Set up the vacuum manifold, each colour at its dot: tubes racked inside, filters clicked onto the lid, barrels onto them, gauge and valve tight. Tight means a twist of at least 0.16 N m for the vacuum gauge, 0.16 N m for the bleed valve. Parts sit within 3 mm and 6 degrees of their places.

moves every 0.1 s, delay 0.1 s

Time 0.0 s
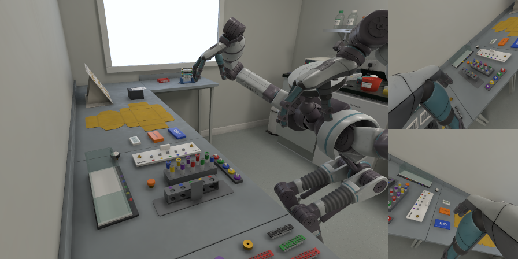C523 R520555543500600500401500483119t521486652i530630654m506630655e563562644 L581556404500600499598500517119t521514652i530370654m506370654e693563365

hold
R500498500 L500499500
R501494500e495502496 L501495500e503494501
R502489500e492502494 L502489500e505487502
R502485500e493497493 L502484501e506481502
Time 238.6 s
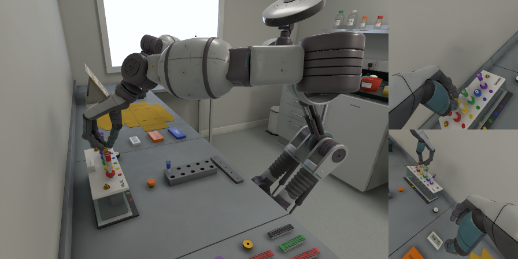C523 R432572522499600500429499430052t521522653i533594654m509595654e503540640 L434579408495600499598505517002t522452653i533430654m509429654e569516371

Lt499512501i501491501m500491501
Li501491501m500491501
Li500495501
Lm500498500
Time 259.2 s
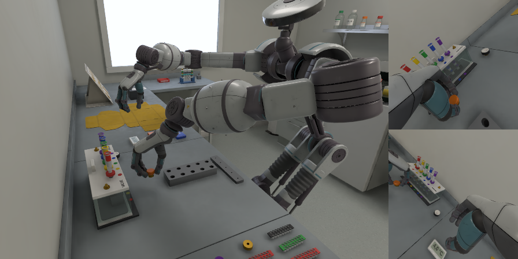C523 R428582513499600499428499430042t521527653i533589655m509589655e498545631 L462613426500600500599500517022t522464653i533421655m509423655e578527365

R510474527e512485523 L498446499t501484496i499507498m499508497e508480499
R506484517 L496448495m500508496e508482500
L494451490500499500500t501487496i499506498m500507497e506484501
R499500500 L490461484500494500500t501488497e502487502
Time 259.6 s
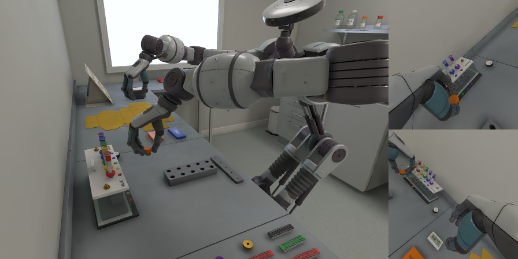C523 R432573523499600499429499430042t521527653i533589655m509589655e503540640 L461590425499600500598501517021t522463653i533421655m509423655e582519365

L488472481500488500500m500506498e495488505
L487482479500483499500t501487496
L486484478499482500500t501486496i499507498m500507497
L485488475499481500500t501484496m500508497
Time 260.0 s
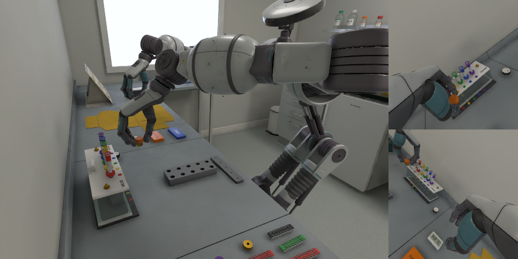C523 R432573522500600500429500430042t521527653i533589655m509589655e503540640 L457579417500600501594500535021t522463653i533421654m509423655e581514366

L484491473499481500500t501482495i499509497m499509496
L483493471499481500500e485491509
L483493471499481501500
L485493475499482501500i499508498
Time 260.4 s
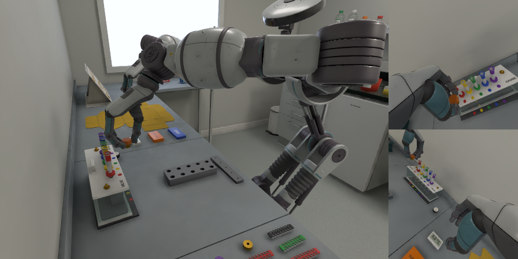C523 R432573522500600500429500430042t521527653i533589655m509589655e503540640 L450575405500600500580500560020t522463653i533421654m508423654e576511369

L488496479499482500500
L489498483498482500500
L490501484498482500500e482493512
L489506483499485500500
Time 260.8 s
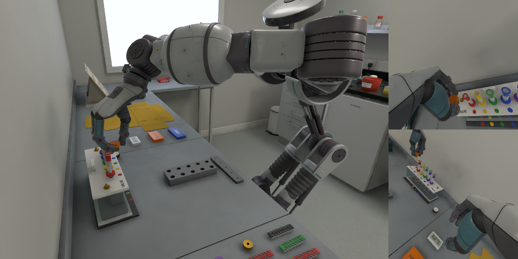C523 R432573522500600500429500430042t521527653i533589655m509589655e503540640 L445573396500600500562501579020t522463653i534421654m508423654e570509373

L488511480499488500500
L488526480
L490539482
L494541489e493515500
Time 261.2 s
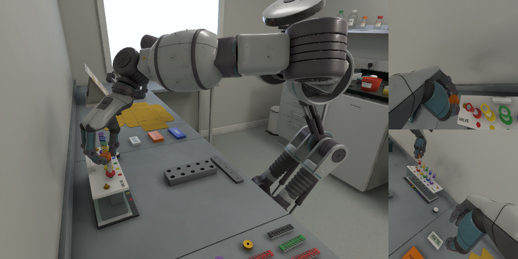C523 R432573523500600500429499430042t521527653i533589655m509589655e503540640 L440581388500600499550501586020t522463653i534421654m508423654e563510376

L498533496e495511500
L500518500500500501500e497506500
L501507501
hold
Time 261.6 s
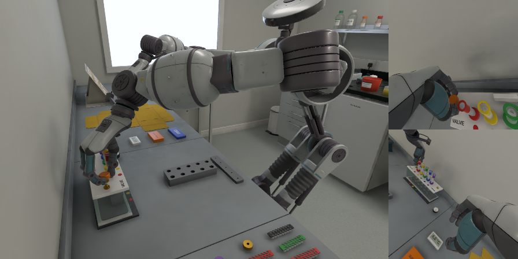C523 R432573522500600500429500430042t521527653i533589655m509589655e503540640 L439592386500600499550501587020t522463653i534421654m508423654e561516376

hold
L500504502
L500508503
L500508502
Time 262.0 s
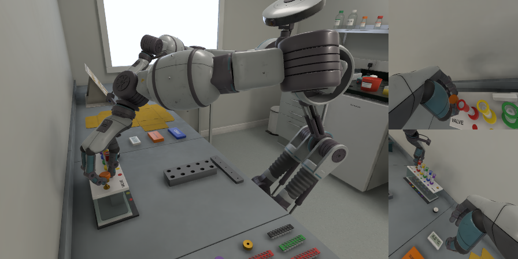C523 R432573522500600500429500430042t521527653i533589655m509589655e503540640 L439593387500600499550501586020t522463653i534421654m508423654e561516376

L500505499
L500505499
L500506499
L500505500
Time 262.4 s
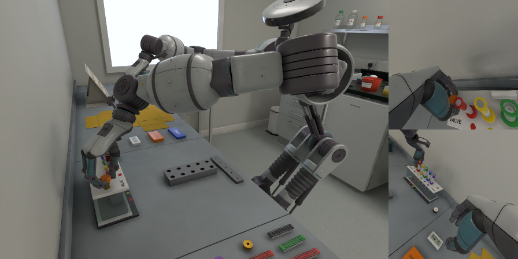C523 R432573522500600500429500430042t521527653i533589655m509589655e503540640 L439596387500600499550501586020t522463653i534421654m508423654e561517376

hold
Lt500485496m500507498
Lt500483495i499509497m500508497
R499502498t500499500i500501500m500501500
R495512488t500496500i500504500m500505500
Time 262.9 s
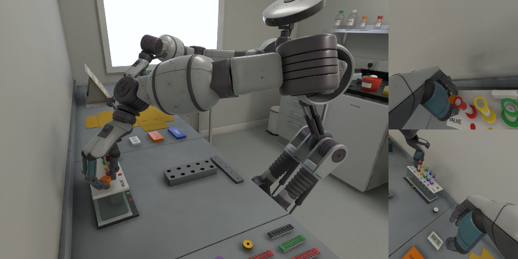C523 R432573522500600500429499430042t521527653i533589655m509589655e503540640 L439596387499600499550501586020t521463653i534421654m508423655e561517375

R491523477t500495500i500505500
R488531469 Lt500486496i498508498m500507497
R486533467 Lt501484495m500508497
R486533466e487511471 Lt501483495i498509498
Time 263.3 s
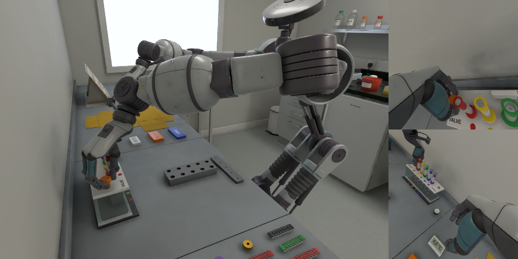C523 R428581514500600500429500430051t521522653i533594655m509594655e499544633 L439597387499600499550501587020t521463653i534421654m509423654e561518376

R486533466
R486533466
R486534466
R486533466
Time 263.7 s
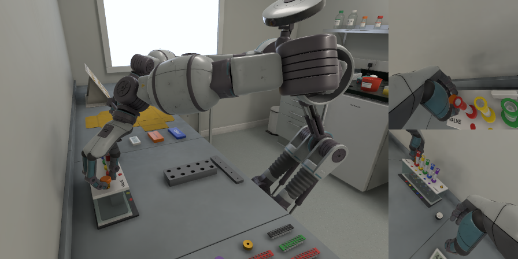C523 R423595500500600500429500430052t521522653i533595655m509594655e494550619 L439596387499600499550501586020t521463653i533421654m509423655e561518376

R486534466
R486533466500499501500e493513464
R487534467e494512464
R487530469
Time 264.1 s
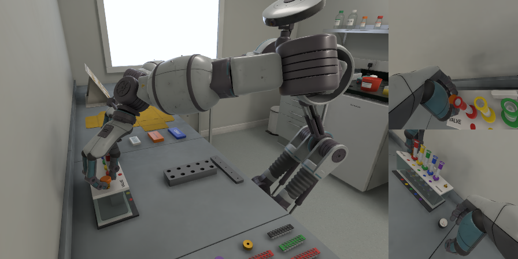C523 R417609486501600500429501430052t521522653i533595655m509594655e490556604 L439596387499600499550501586020t521463653i533421654m509423655e561517376

R489527473
R493515484
R497505494
R499500500
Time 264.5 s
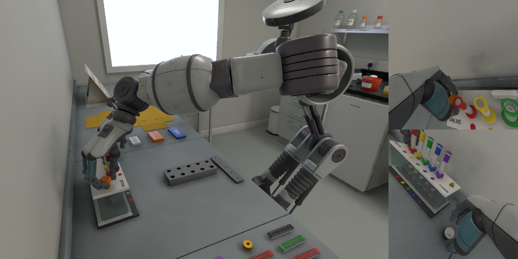C523 R412619475501600501429501429052t521522653i533595655m509594655e489561592 L439597387499600499550501586020t521463653i533421654m509423654e561517376

hold
R500501500
R500508501
R500515502
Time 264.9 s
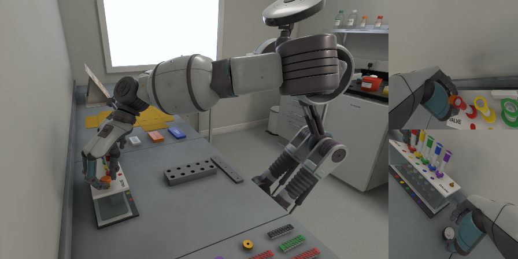C523 R412620475500600500429500429052t521522653i533595655m509594655e489561592 L439596387499600499550501586020t521463653i533421654m509423655e561517376

R500519502
R500517501
R500510500
hold
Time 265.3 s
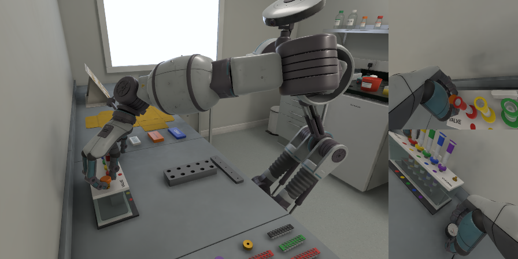C523 R412626476500600500429500429052t521522653i533595655m509594655e490565592 L439596387499600499550501586020t521463653i533421654m509423655e561518376

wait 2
Rt500504500i500497500m500498500
Rt500507500i500494500m500494500
Ri500494500
Rt500505500i500493500m500494500
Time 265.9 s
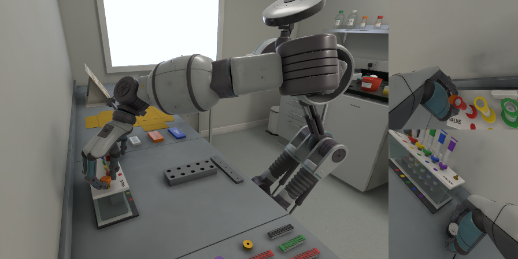C523 R412627476500600500429500429047t521525653i533592655m509592655e490566592 L439596387499600499550501586020t521463653i533421654m509423655e561517376

Rt500504500i500493500m500494500
Rt500504500i500493500m500494500
Rt500504500i500493500m500494500
Rt500501499i500497499m500499499
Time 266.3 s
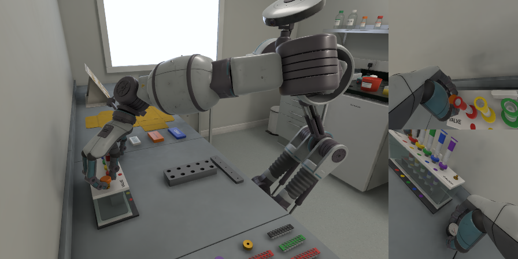C523 R412627476500600500429500429034t521530653i534584655m509585655e490566592 L439596387499600499550501586020t521463653i533421654m509423655e561517376

R500501500t501508498i499495498m500497498
Rt502516496i499493497m500494497
R500498500t502521495i499490497m499492497
R499485499e498489501
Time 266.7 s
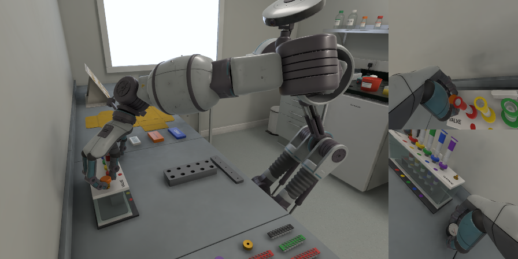C523 R412627476500600500429500429032t521530653i534582655m509583654e490566592 L439596387499600499550501586020t521463653i533421654m509423655e561517376

R499469497t502519496e497482501
R498456492e496477496
R499454487e495476489
R497458484500496500500
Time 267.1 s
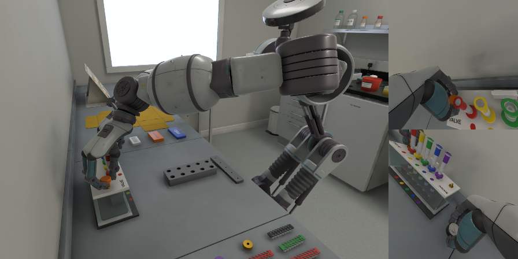C523 R412616474500600500429500429031t521531653i534582655m508583654e489560591 L439596387499600499550501587020t521463653i533421654m509423655e561518375

R497467484500491500500
R497476485500486500500
R498481485499483500500
R497483485499482500500
